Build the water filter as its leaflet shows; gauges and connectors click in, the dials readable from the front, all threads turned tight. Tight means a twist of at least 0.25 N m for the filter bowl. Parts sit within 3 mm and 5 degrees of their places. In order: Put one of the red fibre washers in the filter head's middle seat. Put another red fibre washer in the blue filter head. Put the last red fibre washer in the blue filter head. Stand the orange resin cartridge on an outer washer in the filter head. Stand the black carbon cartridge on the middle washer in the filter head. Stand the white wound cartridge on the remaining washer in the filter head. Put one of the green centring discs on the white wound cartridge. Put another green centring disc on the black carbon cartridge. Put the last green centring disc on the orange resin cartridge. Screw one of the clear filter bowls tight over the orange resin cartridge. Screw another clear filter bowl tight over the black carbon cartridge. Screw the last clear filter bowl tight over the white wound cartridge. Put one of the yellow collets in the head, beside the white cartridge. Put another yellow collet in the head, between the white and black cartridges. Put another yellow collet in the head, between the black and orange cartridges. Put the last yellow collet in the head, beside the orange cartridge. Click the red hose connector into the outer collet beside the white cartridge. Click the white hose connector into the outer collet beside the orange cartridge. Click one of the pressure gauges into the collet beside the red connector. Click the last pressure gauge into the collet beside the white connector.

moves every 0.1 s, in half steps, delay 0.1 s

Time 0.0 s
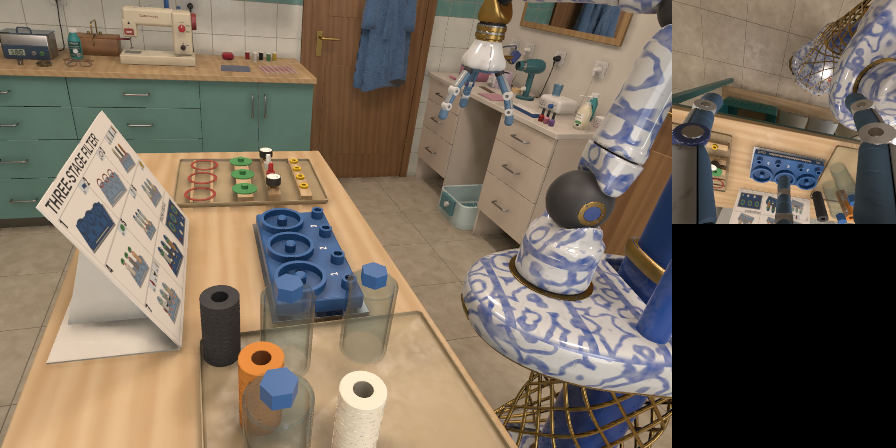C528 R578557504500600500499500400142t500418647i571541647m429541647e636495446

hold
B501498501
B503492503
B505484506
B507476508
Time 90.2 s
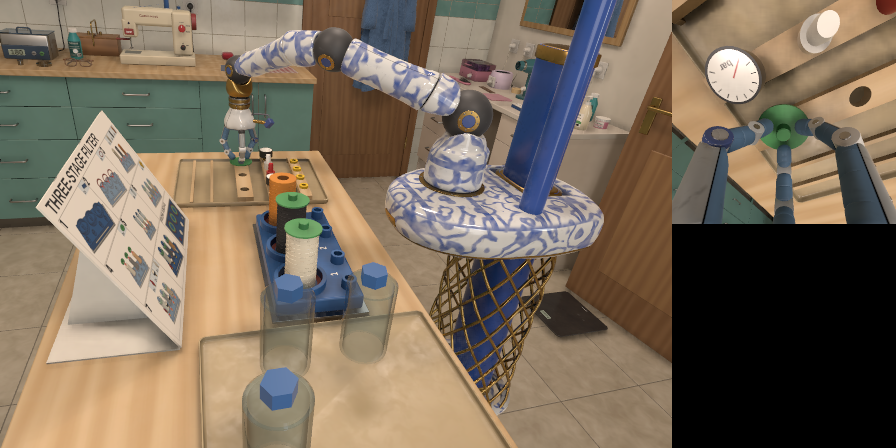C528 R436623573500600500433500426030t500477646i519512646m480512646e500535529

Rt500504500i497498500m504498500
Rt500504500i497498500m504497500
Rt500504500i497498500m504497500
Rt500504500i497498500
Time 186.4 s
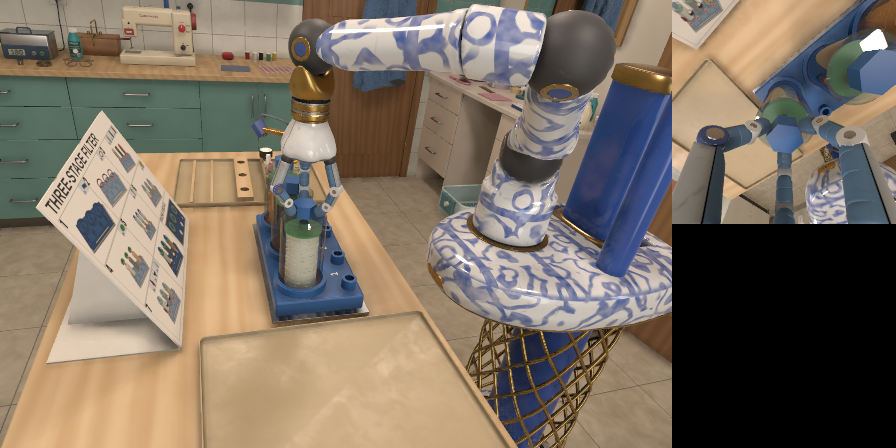C528 R492583424500600500570500571039t500472646i524515646m477514646e566509391

R500500500500398500500t500494501i508504500m494503501
R501498502498396501500i503502500e506462533
R501498502498396501500
R500500500501396502500i499499500
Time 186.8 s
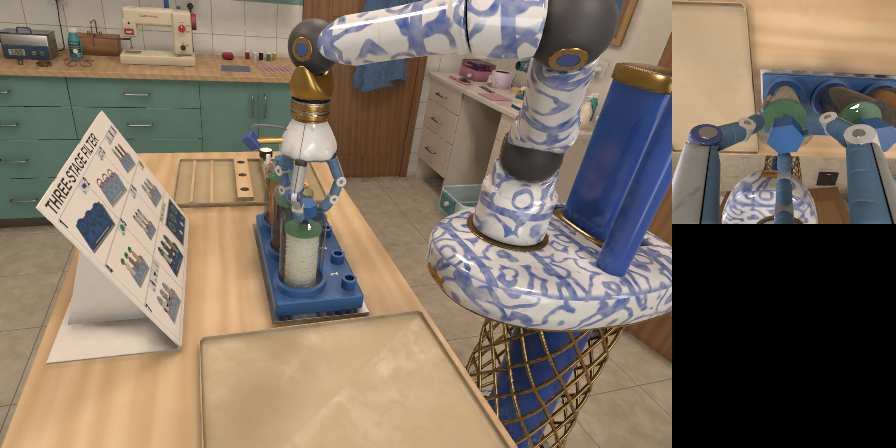C528 R492583424500600499501501600052t500466646i531518646m471517647e567501398

R500500500501396502500
R500498500500396500500e501468540
R498498501498396501500
R500500500498396501500e499474539
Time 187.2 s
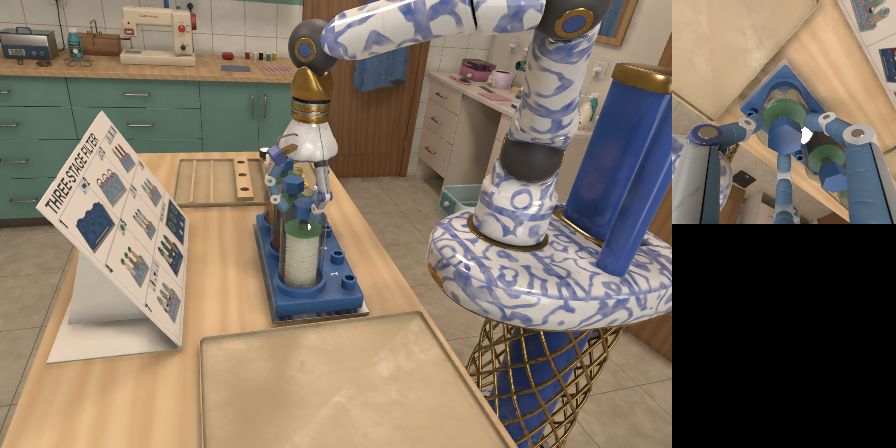C528 R492583424500600499431500573052t500466647i530517646m471517647e568494407

R501498502500396500500
R500498500500398500500
R500498500500398500500
R500500500500398500500e496484531
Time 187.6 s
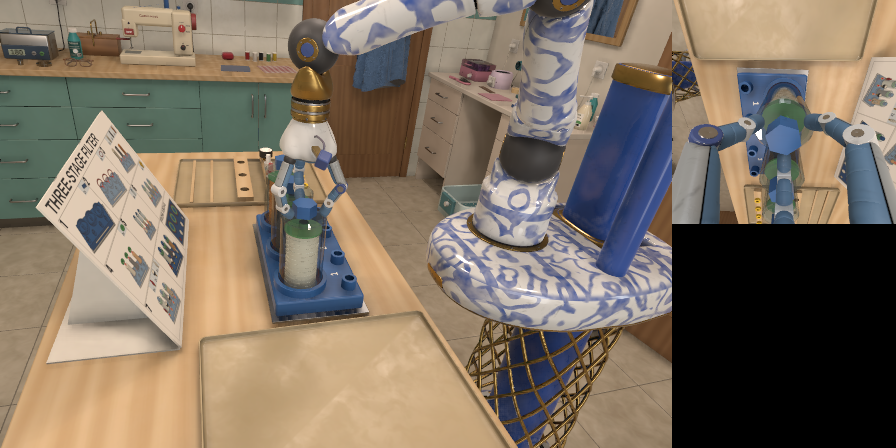C528 R492583424500600499400500504052t500466647i530517646m471517647e567489416

R500500500500396500500
R500500500498396501500
R498498501498396501500
R500498500500398500500e496492522
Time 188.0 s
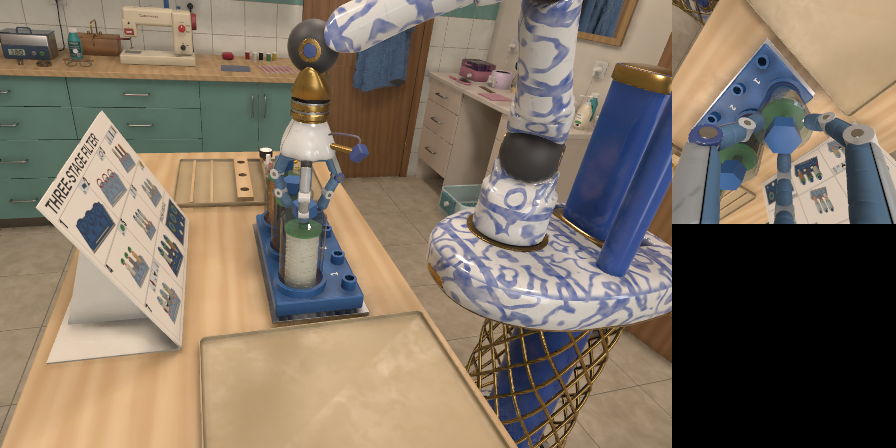C528 R492583424500600499426500433052t500466647i530517646m471517647e566486423

R500498500501396502500
R500500500500396500500
R501500502500396500500
R500500500500398500500
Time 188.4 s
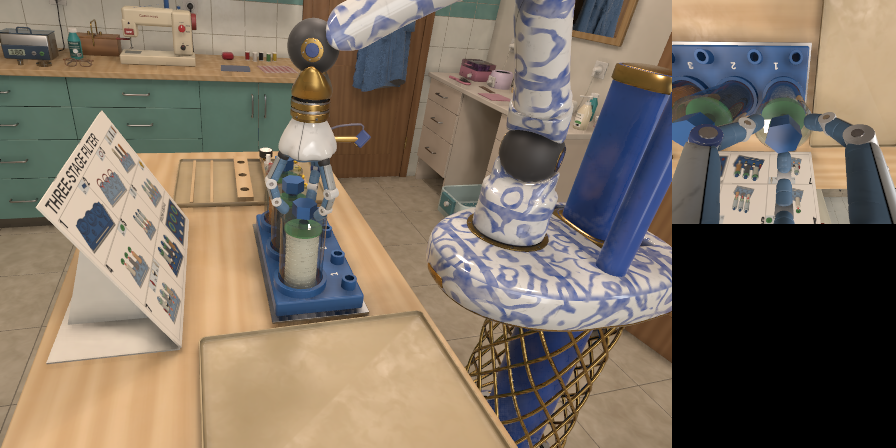C528 R492583424500600500494500400052t500466647i530517646m471517647e565484428

R500498500500396500500e499496514
R500498500500398500500
R500500500500396500500
R500500500500404500500
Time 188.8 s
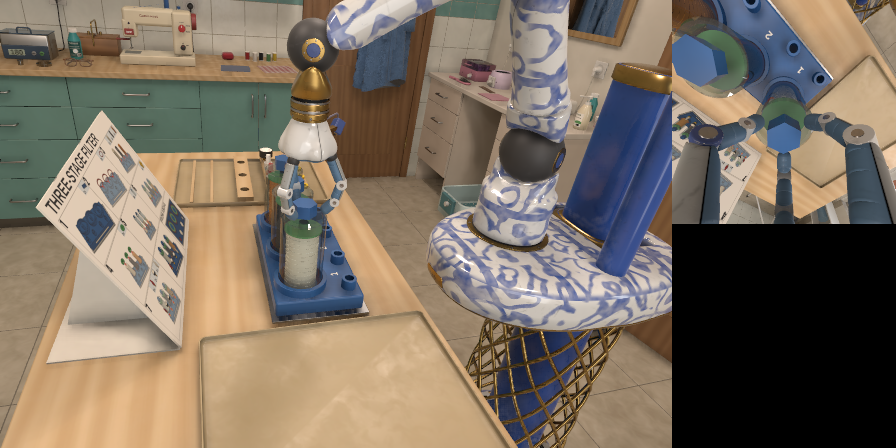C528 R492583424501600500566500425052t500466647i530517646m471517647e565484432

R500500500498440501500
hold
hold
hold
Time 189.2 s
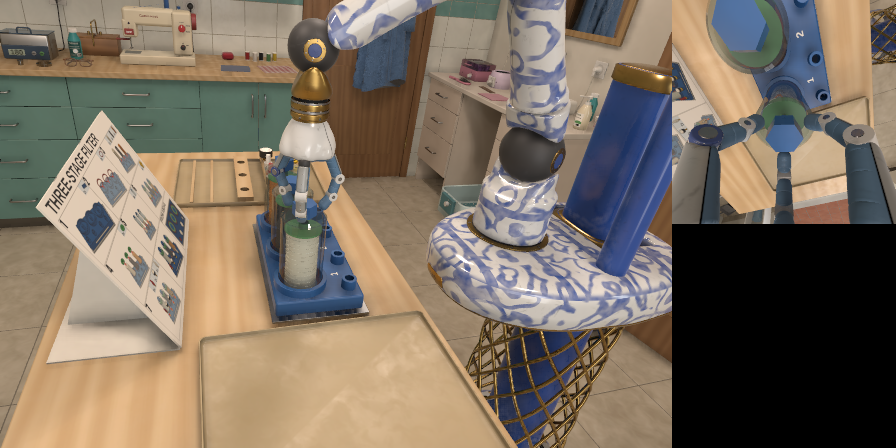C528 R492583423500600499583499444052t500466647i530517646m471517647e565483433

Rt500505500i496498500m505497500
Rt500511500i491495500m510494500
Rt500511500i490495500m510494500
Rt500505500i495497500m505497500
Rt500499500i496498500m503498500
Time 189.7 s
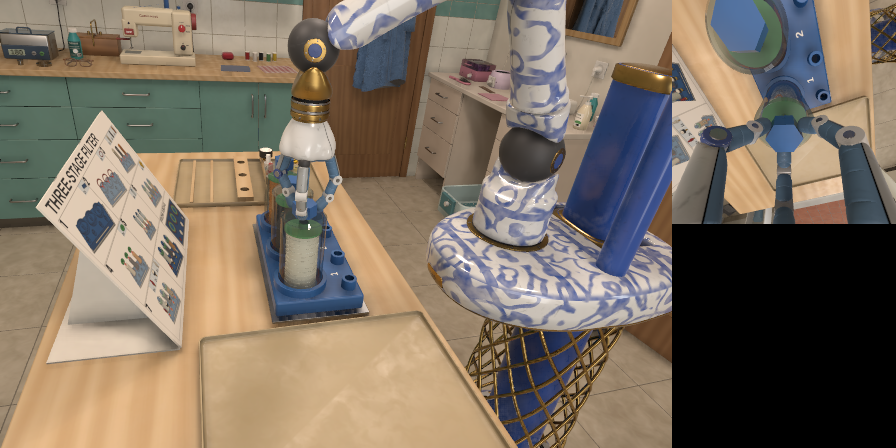C528 R492583424500600499583499444034t500474647i522513647m479512647e565483433

Rt500510496i489493495m512493494
Rt500520490i477487487m524486486
Rt500528485i469482478m532482477
R500498500500524500500i470482479m531482478
R500498500500566500500t500526487i470482480m530482479
R500498500500598500500i470483480e505504479
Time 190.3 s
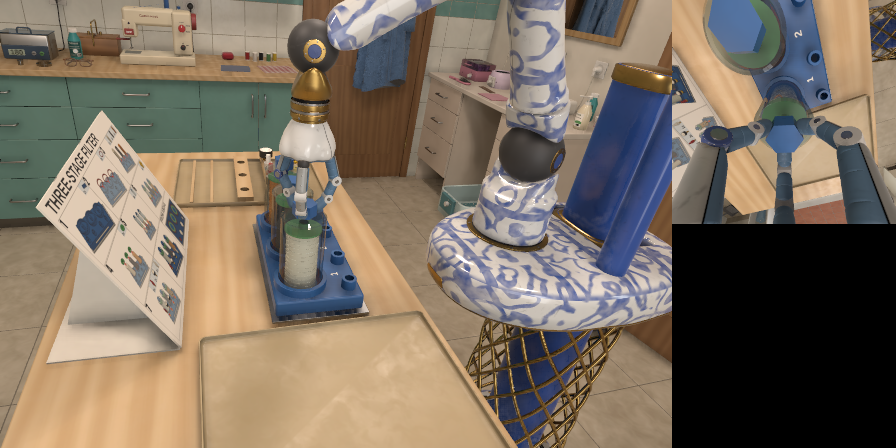C528 R492583424500600499575499434030t500477646i521512646m482512646e565483433

R500498500500608500500
R500498500502608499500
R502498499502610499500
R502498499500608500500e505506475
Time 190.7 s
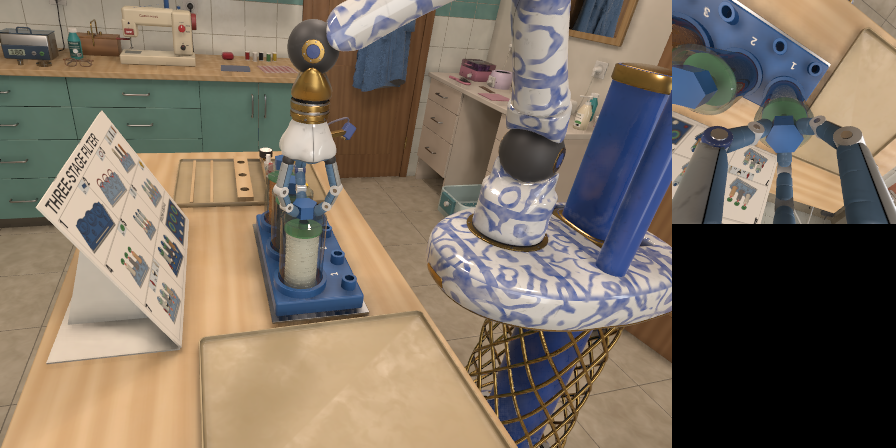C528 R492583424500600500505500400030t500477646i521512646m481511646e565484428

R502498499498608501500
R502498499500608500500
R502498499499608498500e504512470
R501498497499608498500
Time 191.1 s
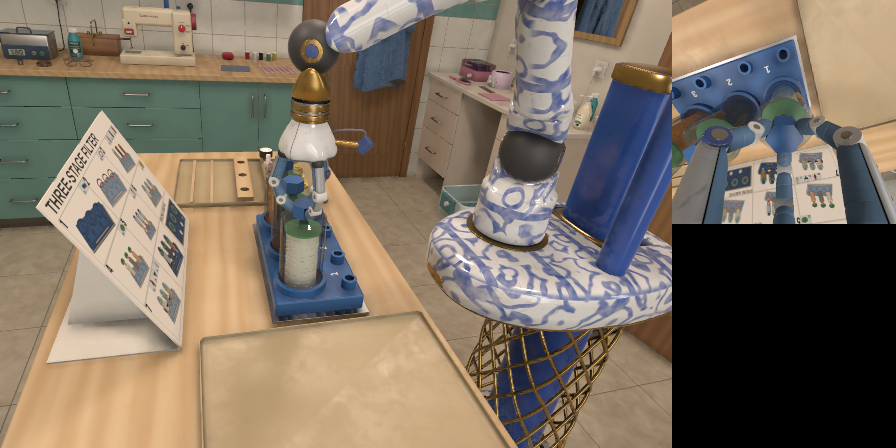C528 R492583424500600500431500428030t500477646i521512646m481511646e566486422

R501498497500608500500
R501500497500608500500
R501500497500610500500e503518460
R501498497500608500500
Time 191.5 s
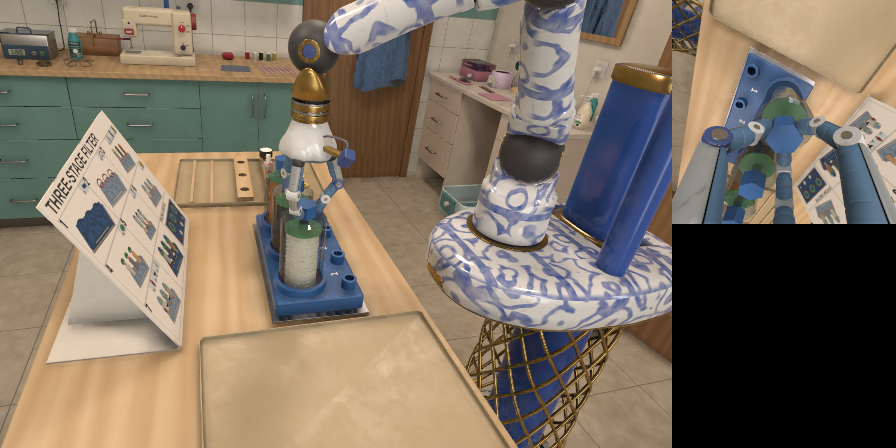C528 R492583424500600499400500500030t500477646i521512646m481511646e567489415

R501500497500608500500
R499500498500608500500e501528456
R498500496500610500500
R498500496500610500500
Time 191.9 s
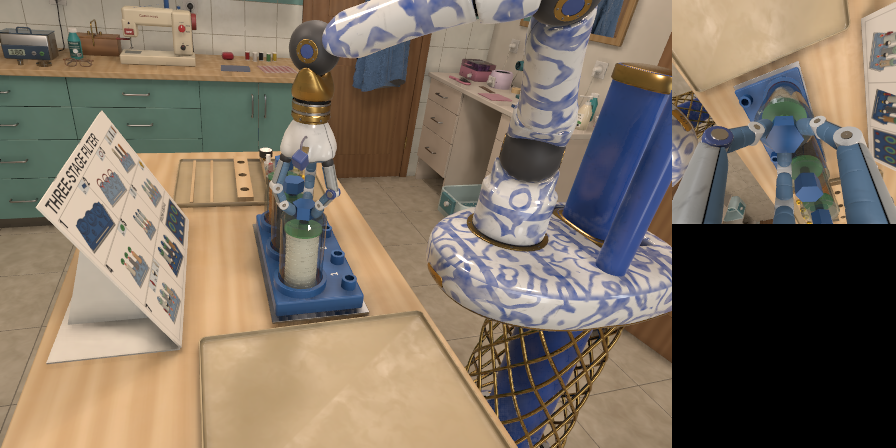C528 R492583424500600500431500572029t500477646i520512646m481512646e568495406

R499500498500610500500e499536455
R499500498500610500500t500525487i471481480m530480479
R499500498500608500500
R499500498499608498500e493542461
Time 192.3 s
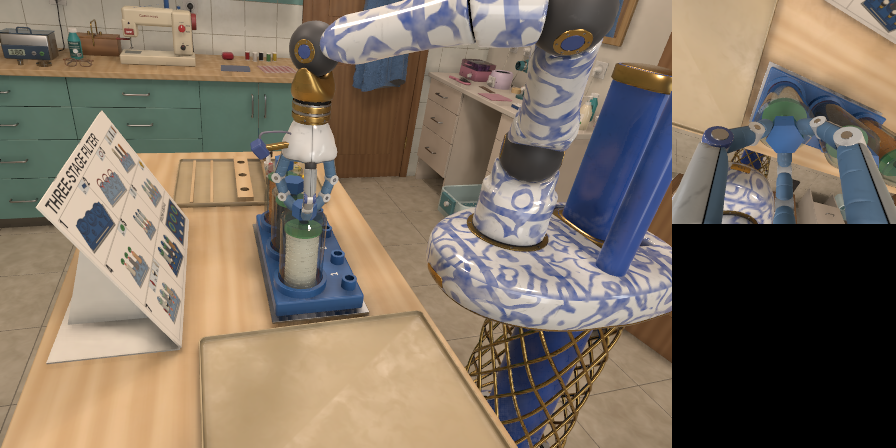C528 R492583424499600500505500600029t500478646i521512646m481512646e567502397

R497500499501610497500
R499500498502610499500
R500500500500610500500
R500500500500584500500e492534477
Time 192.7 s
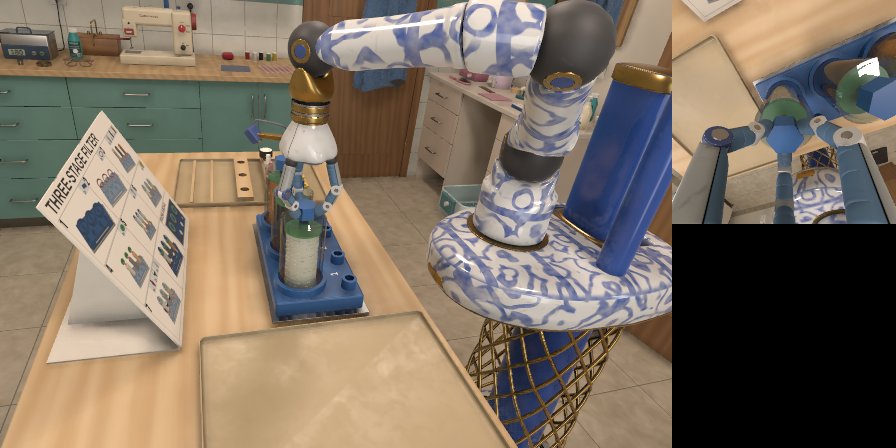C528 R492583424500600500576500565029t500478646i521512646m481512646e566511390

R500498500500542500500
R500498500
hold
hold
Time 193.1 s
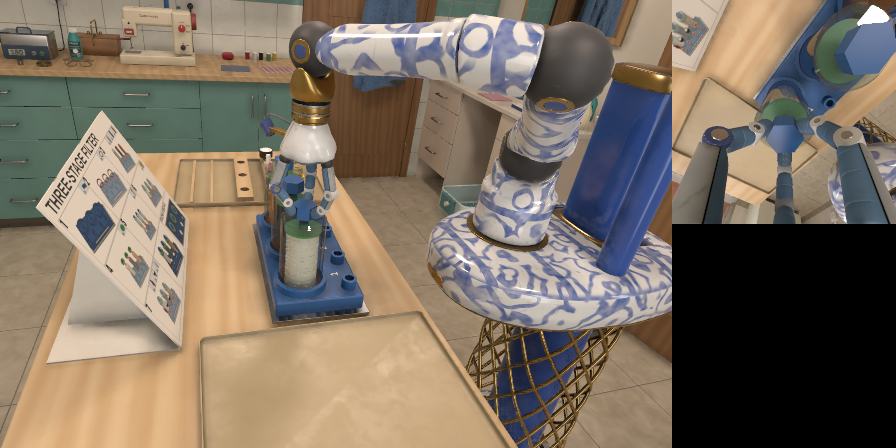C528 R492583424499600500591501541029t500478646i521512646m481512646e565514388

R500498500500498500500t500513495i483490492m516489492
R500498500500496500500t500499500i499500500m501500500
R500500500500492500500i501500500m499500500
R500500500500488500500t500499500i501500500m499501500
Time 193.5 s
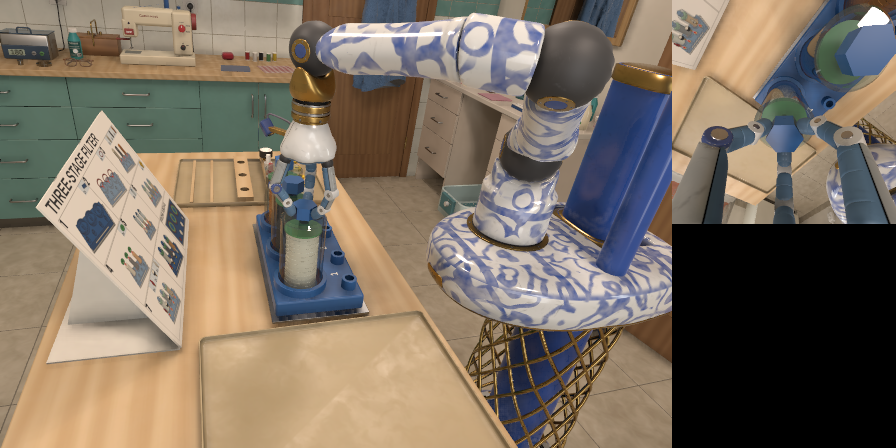C528 R492583424499600500590501544033t500475646i522513646m480512647e565513388

R500500500500476500500t500499499i501500499m499501499
R500500500500462500500t500498500i502500500m499501500
R500500500500434500500t500491500i508504500m492505500
R500500500500410500500i509504500e504470525
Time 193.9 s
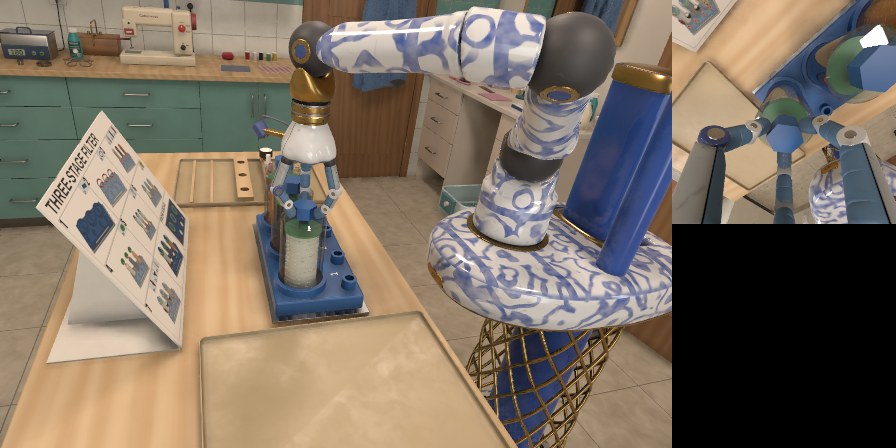C528 R492583423500600500572500569040t500472646i525514646m477514646e566509391

R501498502500398500500t500494500i506503500
R501498502500398500500i501501500m497501500
R501498502500398500500e504464532
R498500501498396501500
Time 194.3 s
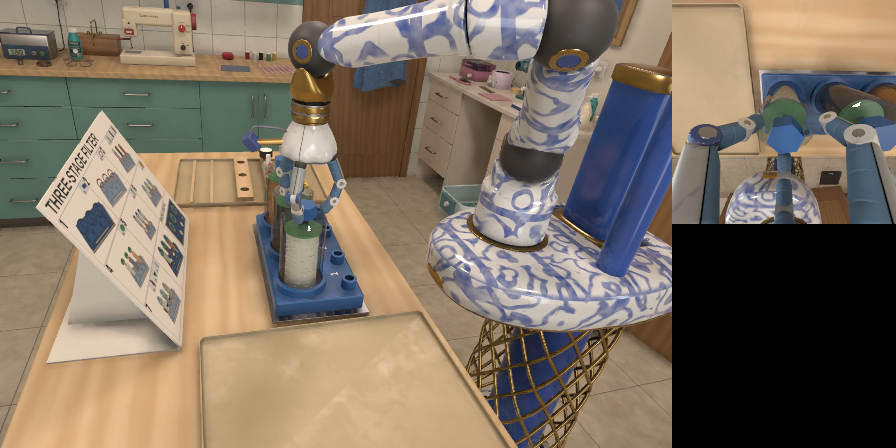C528 R492583424500600500505500600052t500466646i530517646m471517647e567502398

R500500500498396501500
R500498500500396500500e502470538
R500498500501396502500
R500500500498398501500
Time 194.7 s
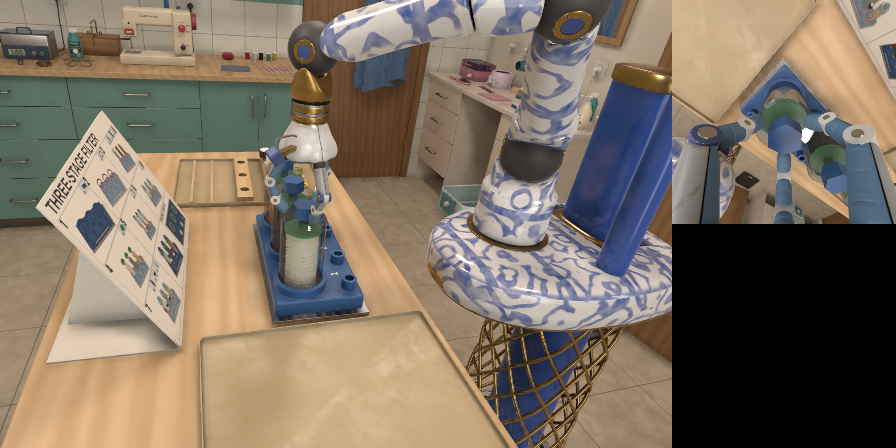C528 R492583424500600500433500575052t500466646i530517646m471517647e568495406

R501498502498396501500e499474539
R498498501500396500500
R500500500500398500500
R500500500500396500500
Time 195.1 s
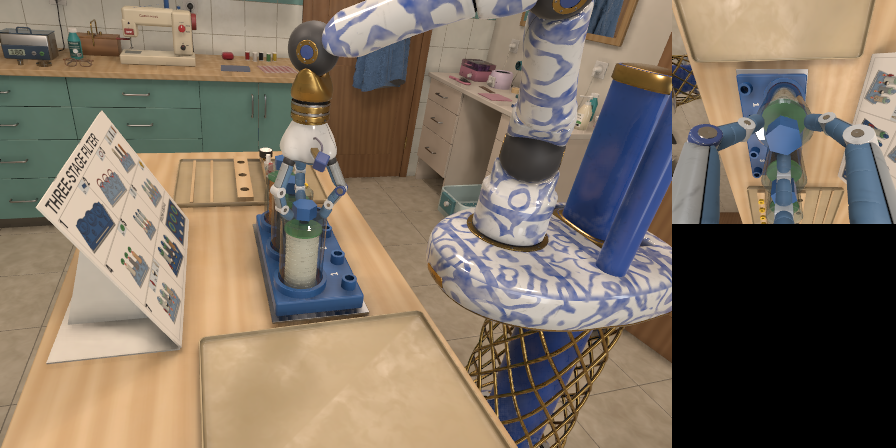C528 R492583424500600499400500507052t500466646i530517646m471517647e567490415

R501498502500396500500e497484533
R500498500498398501500
R499500498498398501500
R498498501500398500500
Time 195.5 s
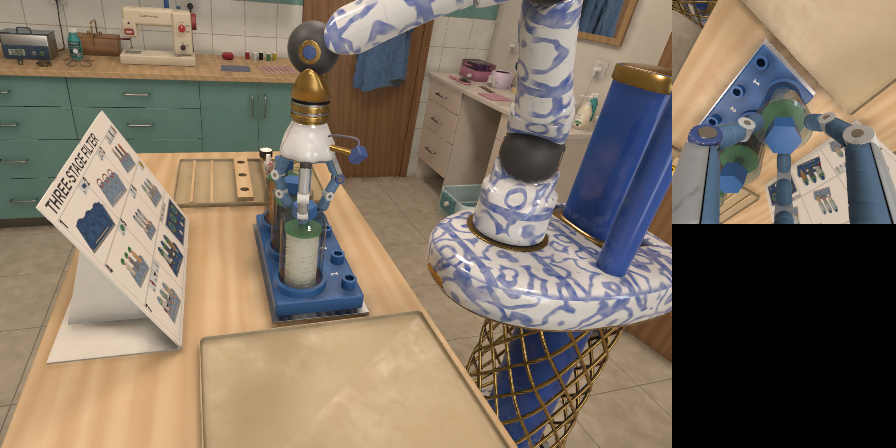C528 R492583424500600499424500435052t500466646i530517646m471517647e566486422

R500498500501398502500e497494520
R500500500500396500500
R500500500500398500500
R500498500500398500500
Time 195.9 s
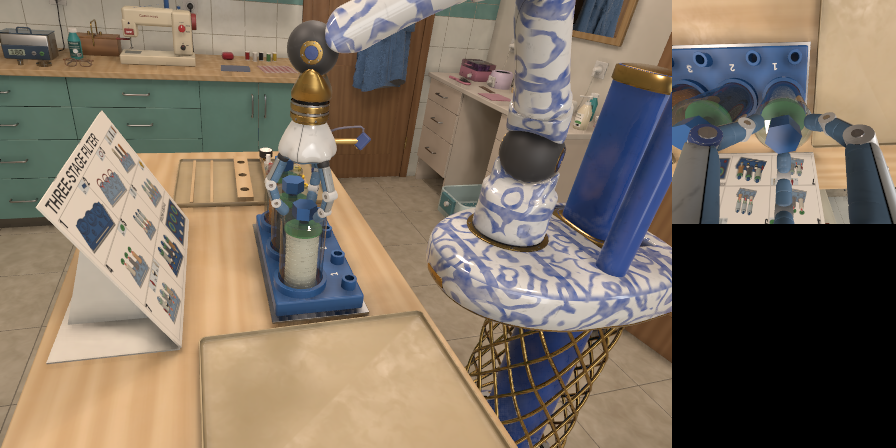C528 R492583424500600500491500400052t500466646i530517646m471517647e565485427

R501498502500396500500
R500500500500398500500
R500500500500398500500e498496513
R500500500498402501500
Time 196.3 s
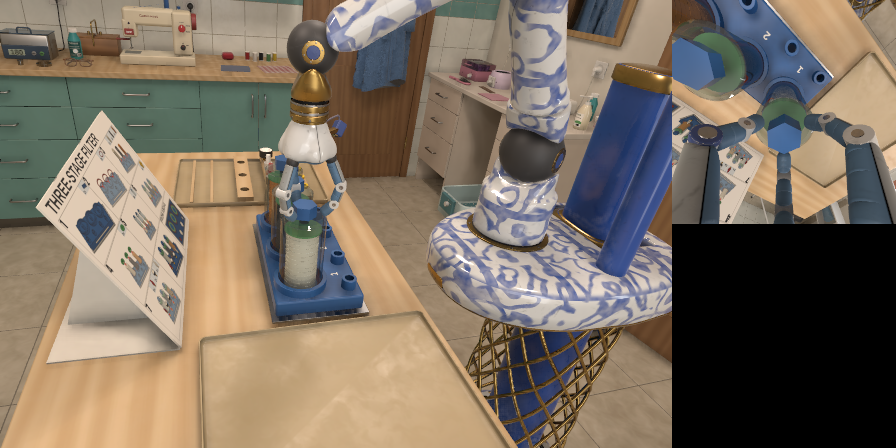C528 R492583424501600500562500422052t500466646i530517646m471517647e564484432

R500500500498438501500
hold
hold
hold
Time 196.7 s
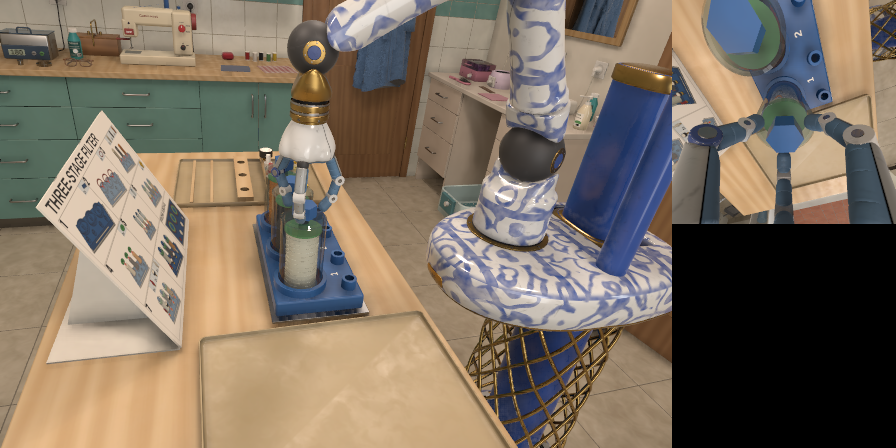C528 R492583424500600500581500442052t500466646i530517646m471517647e564483433

Rt500505500i496498500m505497500
Rt500511500i491495500m510495500
Rt500511500i490494500m510494500
Rt500502500i497498500m504498499
Rt500510496i487492494m514492493
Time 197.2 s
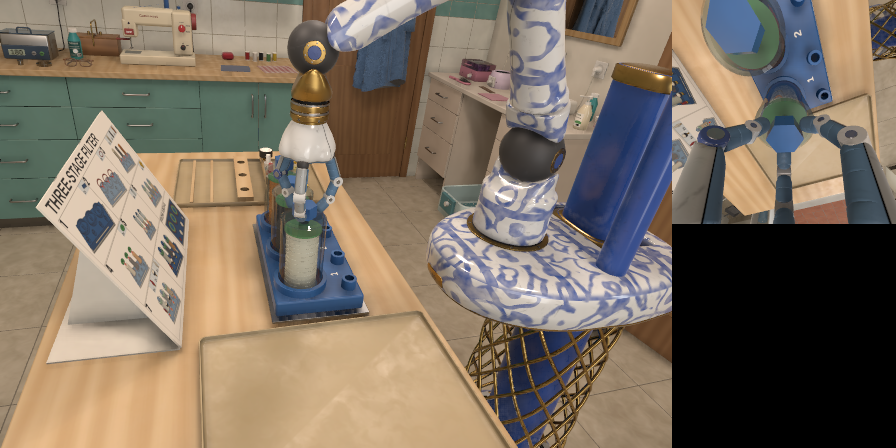C528 R492583424500600500581500441034t500476647i523513647m479512647e564483433

Rt500519490i476486486m524486485
Rt500526487i469482479m531482479
Rt500519491i476486486m524486486
R500496500500524500500t500516493i479488489m521488489
